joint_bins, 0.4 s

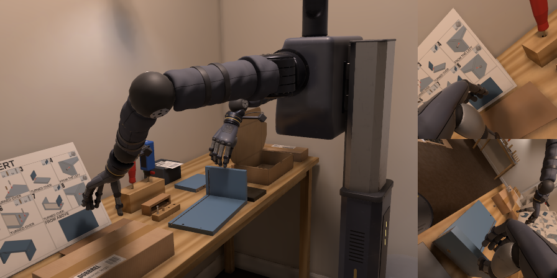R joints 70 42 -95 119 78 -44 -34, 383 -29 150, 18 5 -98, -25 97 0, 21, tips 15 29 124, 21 64 125, 4 66 125, -12 66 122, -28 69 109. L joints 88 71 -123 102 36 -34 70, 523 403 103, 2 3 -100, -100 -5 -2, 89, tips 15 3 125, 21 -100 126, 4 -100 126, -13 -100 121, -28 -98 106. Torso joints 745. Base. Camera -384 1145 569, 56 -79 -23, -82 -57 -4

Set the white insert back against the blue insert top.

128 129 128 128 130 129 126 61 128 125 129 128 131 129 128 128 129 128 128 128 128 128 128 128 129 129 129 129 127 126 227 128 129 128 128 130 128 128 129 129 128 128 128 128 128 128 128 128 128 128
